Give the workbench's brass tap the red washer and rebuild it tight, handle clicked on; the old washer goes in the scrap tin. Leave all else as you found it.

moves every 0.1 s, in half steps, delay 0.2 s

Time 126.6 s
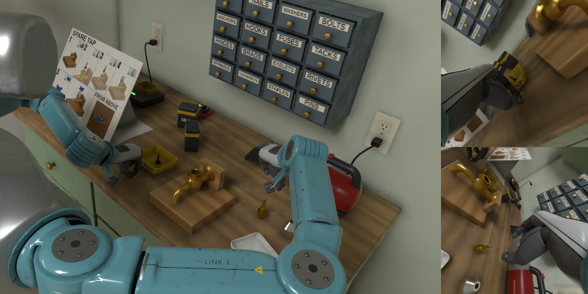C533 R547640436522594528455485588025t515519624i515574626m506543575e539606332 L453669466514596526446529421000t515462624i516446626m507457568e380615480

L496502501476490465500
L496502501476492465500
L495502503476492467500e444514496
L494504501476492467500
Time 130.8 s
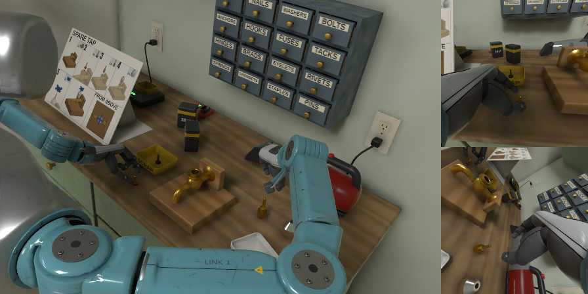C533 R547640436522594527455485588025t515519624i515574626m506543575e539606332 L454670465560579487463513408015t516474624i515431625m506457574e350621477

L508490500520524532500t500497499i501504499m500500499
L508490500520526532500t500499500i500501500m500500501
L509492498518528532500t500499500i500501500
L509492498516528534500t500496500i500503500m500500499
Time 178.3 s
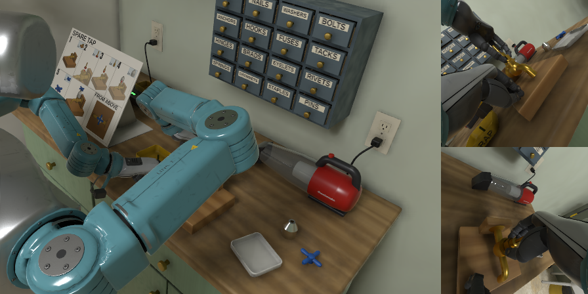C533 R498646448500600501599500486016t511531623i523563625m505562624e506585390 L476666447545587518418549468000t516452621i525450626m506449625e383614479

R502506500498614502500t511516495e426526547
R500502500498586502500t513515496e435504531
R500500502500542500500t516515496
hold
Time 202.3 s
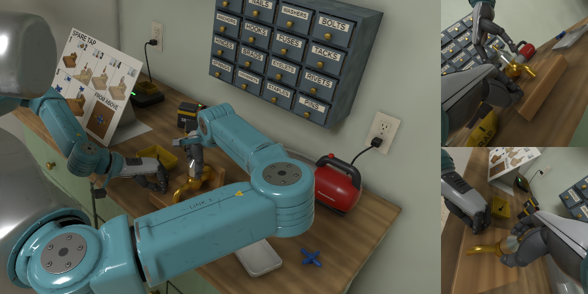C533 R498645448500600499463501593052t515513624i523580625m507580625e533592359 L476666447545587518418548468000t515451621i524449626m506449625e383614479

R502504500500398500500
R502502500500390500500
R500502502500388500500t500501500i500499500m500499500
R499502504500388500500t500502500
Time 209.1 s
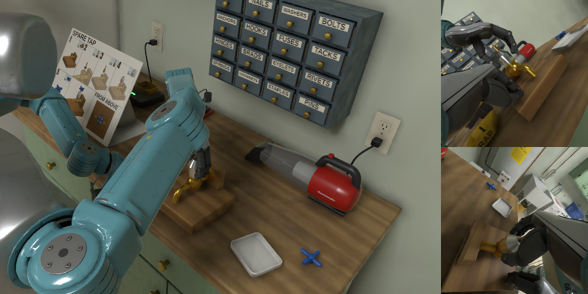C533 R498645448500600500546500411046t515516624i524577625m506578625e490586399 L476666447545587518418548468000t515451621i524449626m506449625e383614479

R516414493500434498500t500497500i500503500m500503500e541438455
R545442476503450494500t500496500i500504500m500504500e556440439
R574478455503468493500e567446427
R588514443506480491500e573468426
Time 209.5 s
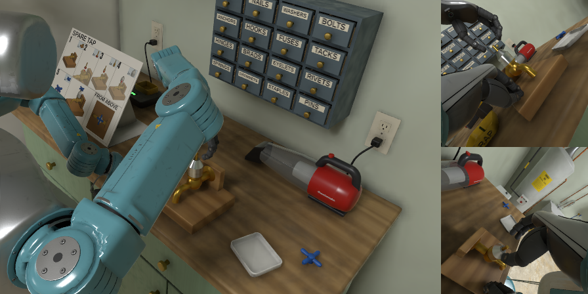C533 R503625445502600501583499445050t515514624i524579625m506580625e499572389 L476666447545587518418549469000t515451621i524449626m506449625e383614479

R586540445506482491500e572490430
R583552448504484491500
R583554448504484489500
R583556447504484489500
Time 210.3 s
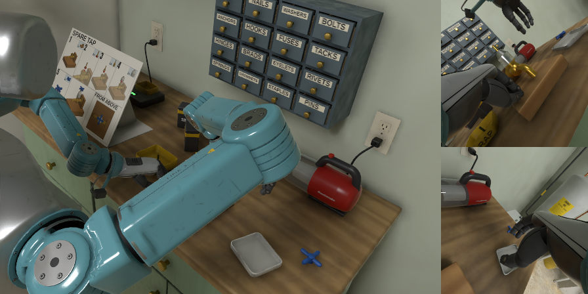C533 R536642424515598510594489467054t515512624i524581625m506581625e526573360 L476666447545587518418548469000t515451621i524449626m506449625e383614479

R583556448504484489500e552576418
R583558448503486486500e542574416
R581556448503486486500e530574416 Le500504500
R581556448503484486500e520566414
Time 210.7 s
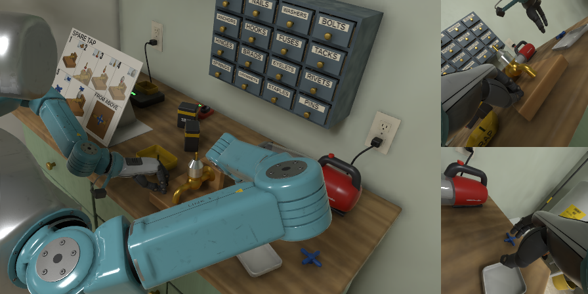C533 R554654413522596515596482478054t515512624i524581625m506581625e536588343 L476666447545587518418548468000t515451621i524449626m506449625e383614479

R578552452503486486500e511552421
R548532470502490490500e504536456
R518512489e501512482
hold
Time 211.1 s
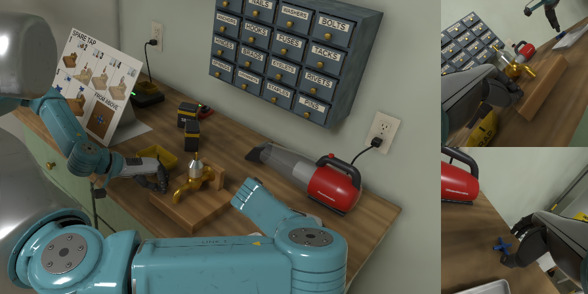C533 R571665402529594519596473487054t515512624i524581625m506581625e539599329 L476666447545587518418548468000t515451621i524449626m506449625e383614479

hold
R509504508492502513500
R517510515483502527500
R521512520480500533500
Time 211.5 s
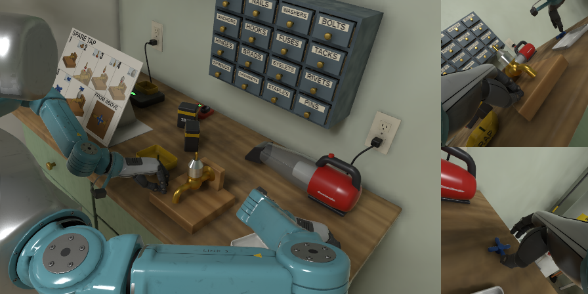C533 R571665401529594519596473488054t515512624i524581625m506581625e539599329 L476666447545587518418548468000t515451621i524449626m506449625e383614479

R519514516480500531500
R516524513483500525500
R512534512488500520500t500504500i500497500m500498500
R507530507494500511500t500506500i500495500m500496500
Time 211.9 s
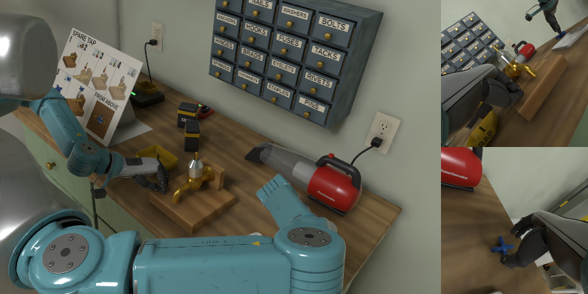C533 R575668404507600505599494490054t515512624i524581625m506581625e539598337 L476666447545587518418548468000t515451621i524449626m506449625e383614479

R504518503
Rt500505500i500495500m500496500
Ri500496500m500496500
Rt500499500i499500500m500499500
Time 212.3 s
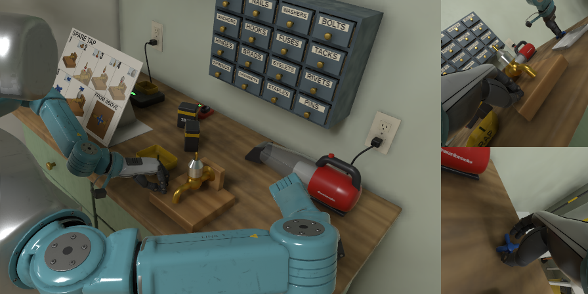C533 R576674405500600500600500490045t515518624i524577625m506578625e539600339 L476666447545587518418548468000t515451621i524449626m506449625e383614479

Rt500503500i499498500m500499500
Rt500501500i500498500m500499500
Rt500504500i500496500m500496500
Rt500504500i500496500
Ri500496500m500496500
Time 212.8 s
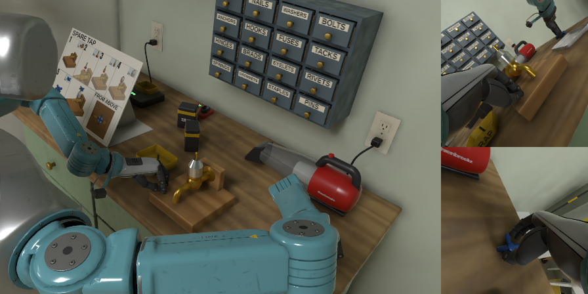C533 R576674405500600501600500490038t515521624i524572625m506574625e539600339 L476666447545587518418548468000t515451621i524449626m506449625e383614479

Rt500503500i500496500m500496500
Rt500503500i500496500m500496500
Rt500504500i500496500m500496500
Rt500501500i500496500m500496500
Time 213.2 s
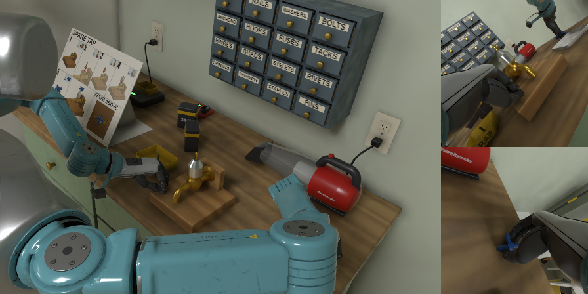C533 R576674405500600501600500490029t515524624i524567625m506569625e539600339 L476666447545587518418548468000t515451621i524449626m506449625e383614479

Ri500499500m501500500
Rt501508498i500497499m500498499
Rt501515496i499495498m500495498
Rt502519495i499492498m499493498
Rt501516496
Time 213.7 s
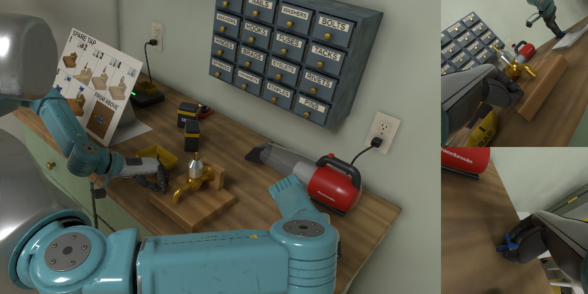C533 R576674405500600501600500490025t515526624i524565625m506568625e539600339 L476666447545587518418548468000t515451621i524449626m506449625e383614479

R500490502t501510498i500494499m500494498
R500476502
R500460500e498476498
R500454500
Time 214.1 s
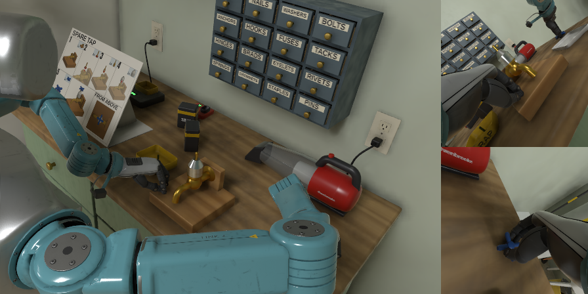C533 R576671405500600501600500490024t515527624i523565625m507567625e539599339 L476666447545587518418548468000t515451621i524449626m506449625e383614479

R502466500
hold
hold
R500502502
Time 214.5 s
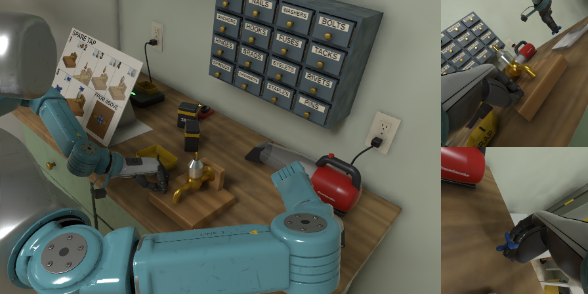C533 R576664405500600501600500490024t516527624i524564625m507567625e538595338 L476666447545587518418549469000t515451621i524449626m506449625e383614479

R495498505498498500500
R468480520498480500500
R438462537500460500500
R422454544500450500500
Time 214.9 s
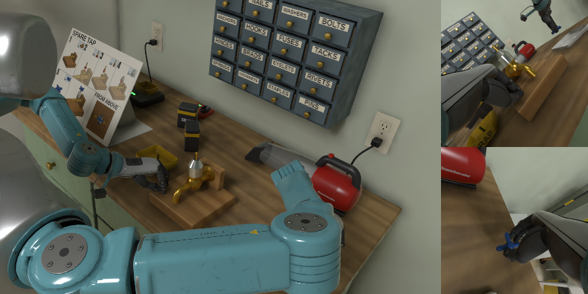C533 R573663407500600500600500496024t516527624i524564625m507567625e538595338 L476666447545587518418548468000t515451621i524449626m506450625e383614479

R422452544500448502500t501512497
R422452546500448502500t501514496i499494498m499494498e494474497
R422454546500448502500t501516496i499493498m499493498e494470501
R422454546500448500500t501511498i500496499m499495499
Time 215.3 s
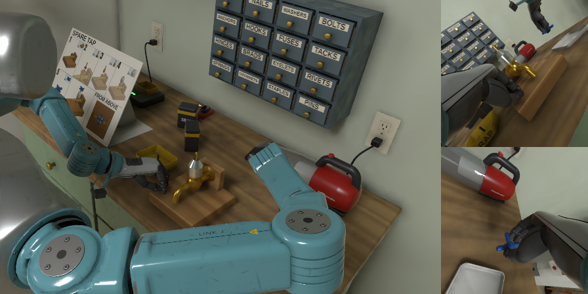C533 R556653416500600500594500533023t516527624i524564625m507567625e538590336 L476666447545587518418548468000t515451621i524449626m506449625e383614479

R422452544500450500500t501512497i500495498m499494498
R422452546500450502500t500510497m499495498
R420454546500448502500i500495499
R422452546500448502500t500512497e490474521
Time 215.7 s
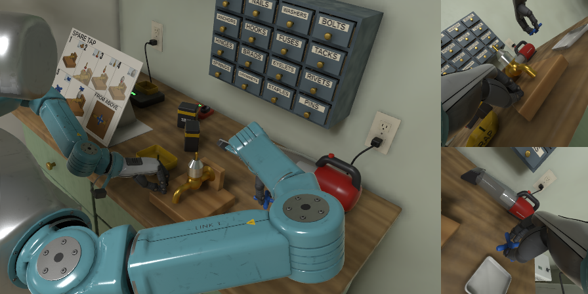C533 R537641427500600500572500569023t516527624i523564625m506567625e536585338 L476666447545587518418548468000t515451621i524449626m506449625e383614479

R422452546500450502500t501511497i500496499e489476528
R422452546500450502500t501513497i499495499e489478528
R422456544502448500500t501511498i500496499e487484534
R420460546502448500500t501512497e486488540
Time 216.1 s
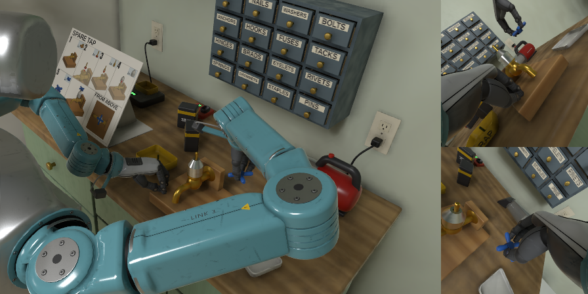C533 R523632435500600499546501589023t515527624i523564625m506567624e534580344 L476666447545587518418548468000t515451621i524449626m506449625e383613479

R420468548500448502500t500510498e486492544
R415486549500448502500t500511497e484500554
R420504548500452500500e484506554
R449508531500470500500
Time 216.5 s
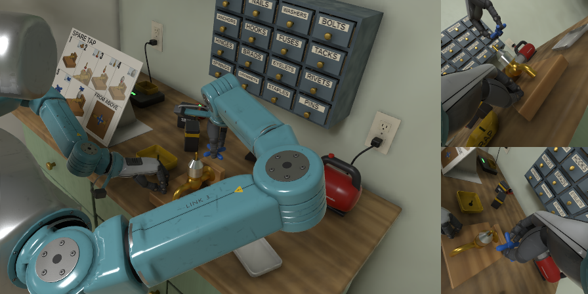C533 R503626446500600499504501600023t516527624i524565625m506567624e531578354 L476666447545587518418548468000t515451621i524449626m506449625e383614479

Rt500512496i499495498m500494498
R500502500t500511498m500495499
R502502500502500502500i500496499
hold
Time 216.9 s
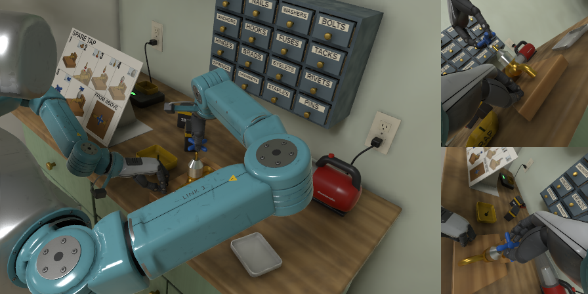C533 R498627449500600500496500600023t515527624i523564625m507567625e529579358 L476666447545587518418548468000t515451621i524449626m506449625e383613479

Rt501511497m499495498
hold
R500504500
R500508502500500498500
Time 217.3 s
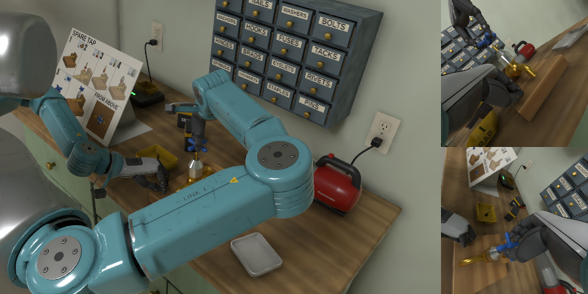C533 R499627449499600500495500600023t516528624i524565625m506567625e530580358 L476666447545587518418548468000t515451621i524449626m506449625e383613479

R502516502
R502520502
R502522500
R500520500
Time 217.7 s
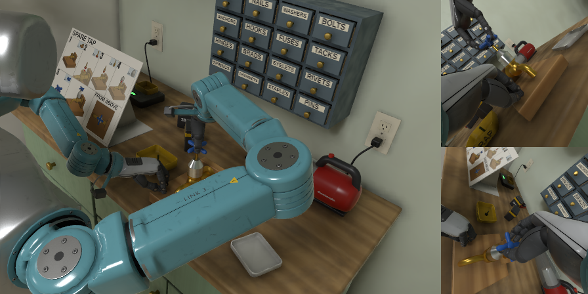C533 R499630449500600501495499600023t516527624i524565625m506567625e530581358 L476666447545587518418548468000t515451621i524449626m506449625e383613479

R500524500t500512497i499495499m500494498
R502518502t500510498m500495499
hold
R502508502t500512497m499495499
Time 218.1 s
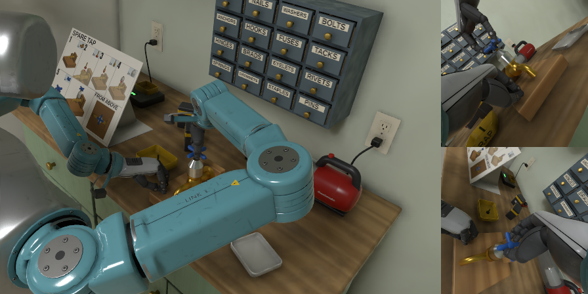C533 R498633449500600500495500600022t515528624i523564625m507566624e530582358 L476666447545587518418548468000t515451621i525449626m506449625e383613479

Rt501513496i500495498m499494498
Rt501515495i500494498
hold
R502500502
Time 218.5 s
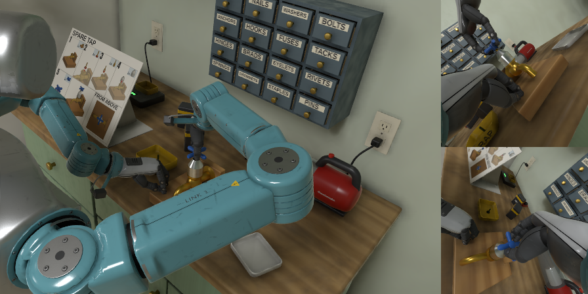C533 R498634449500600500495500600020t515529624i523563625m506565625e530583359 L476666447545587518418549469000t515451621i524449626m506449625e383613479

hold
R502496502
Rt500512497i500495499
Rt500514496i500494498m500493497
R502496502
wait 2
Rt500507498i500497499m499497499
Rt499500500i499500500m499500500
Rt500499500i500501500m500501500
Rt500499500i500502500m500502500
Rt500498500i501502500m500502500
Rt500498500i500503500m500503500
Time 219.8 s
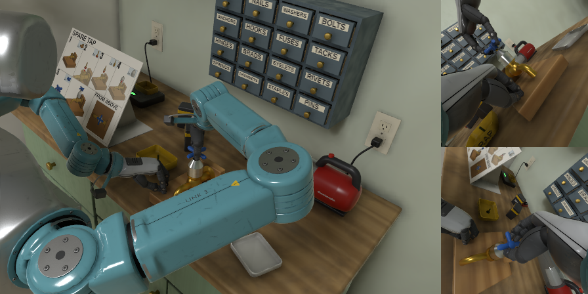C533 R499633449500600500495500600024t516527624i523565625m507567625e530583359 L476666447545587518418548469000t515451621i524449626m506449625e383613479

Rt499493500i500509500m500507500
Rt499492500i500510500m500508500
Ri500507500m500504500
Rt500498500i500502500
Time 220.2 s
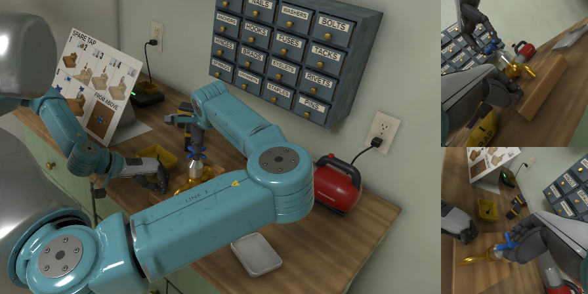C533 R499633449500600501495500600037t516521624i524573625m507574625e530582358 L476666447545587518418548469000t515451621i524449626m506449625e383613479

hold
hold
R500476500 L498490502
R499450496502500500500t500497500i500503500m500503500 L496464501t501492496i497509496m499508496
R494436478511500498500t500491500i500509500m500509500e500468469 L491436504498496502500t500504501i500498500m500496500
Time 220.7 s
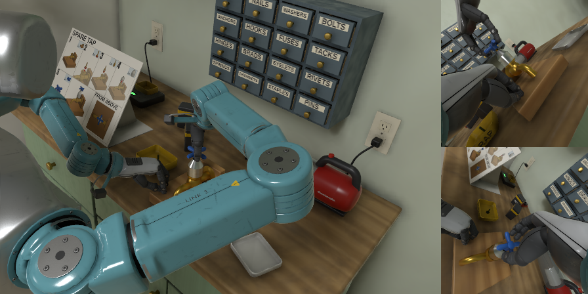C533 R499631449500600500495500600041t515519624i524575625m507575625e530582358 L476666447544588518418547468000t516452621i524449626m506450625e383613479

R487440459517502495500t500486500i500514500m500514500 L481428505497490504500t500527504i501477502m501475502
R484444446524502492500t500484500i500516500m500516500 L464424509497482507500t500543503i500464501m501463501
R482450442528502491500 L450426515494476511500t499542502i500470500m501469501e480436498
R482452442528502491500 L444426518493472513500i498478498m500478499
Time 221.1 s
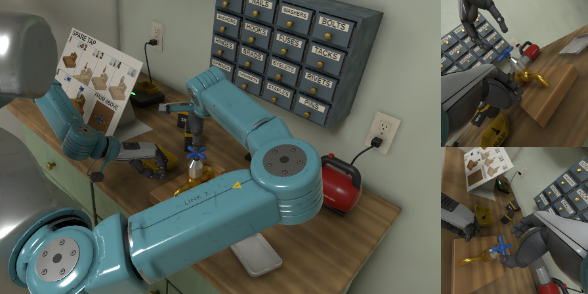C533 R497618442504599512496488599066t515507624i524588625m507588625e531576348 L471651449540590519419544461025t516472625i526431628m506431626e380603480

R484456446526502493500i500501500 L446430516493474513500m500490499
R490472466517500497500 L464456509496484509500
L487484504
hold
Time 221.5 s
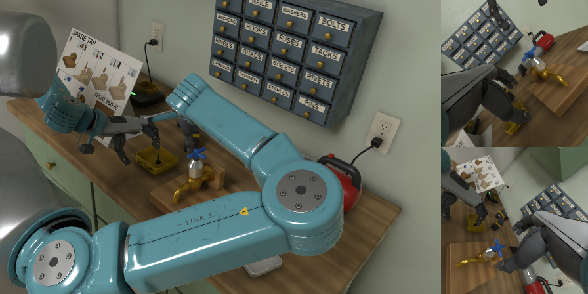C533 R494609432509595530496470595078t515500624i524593625m507593625e533576335 L461638451530593521424536447072t515497624i524410626m507410625e375592480

R500502502498500500500 L502502502500498500500
L500500500
hold
hold
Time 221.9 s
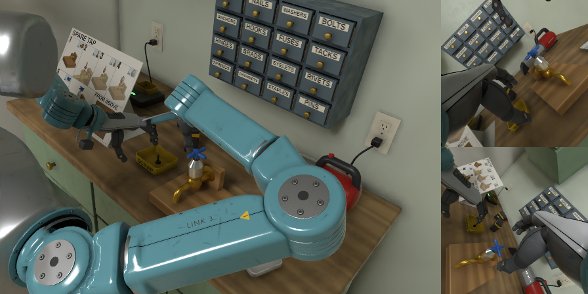C533 R493609432509595530496470595078t515500624i524593625m507593625e533576335 L460638452529593521424536446073t515498624i524409626m507409625e375592479

hold
hold
hold
hold
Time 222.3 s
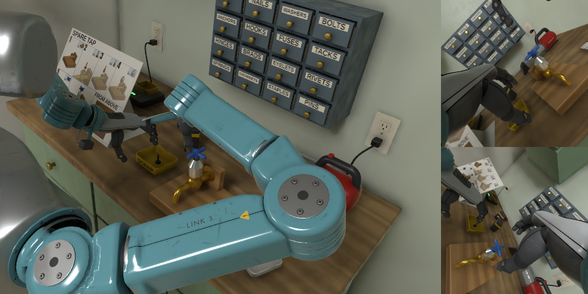C533 R494609432509595530496470595078t515500624i524593625m507593625e533575335 L460638452529593521424536446073t515498624i524409626m507409625e375592479

hold
hold
hold
hold
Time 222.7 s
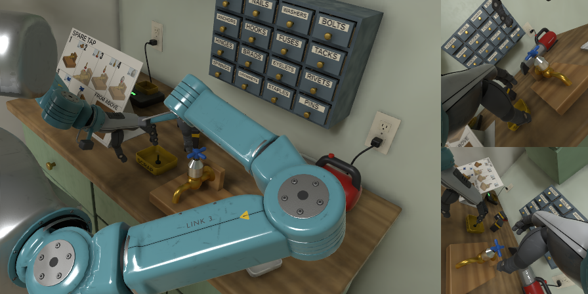C533 R494609432509595530496470595078t515500624i524593625m507593625e533575335 L461638452529593521424536446073t515498624i524409626m507409625e375592479

done
